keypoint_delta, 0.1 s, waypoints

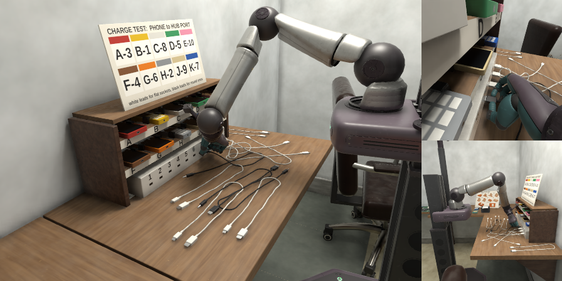R -42 454 1029, -40 87 30, 60 -1 80, 3, tips 14 34 106, 18 60 109, 6 45 63, -10 43 56, -22 42 51. Base. Camera 479, -2 37 93, 100 5 0

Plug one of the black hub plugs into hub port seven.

R490500506502499504496499497t507520488i505479485m500500500r500500500l501499501 B500500500
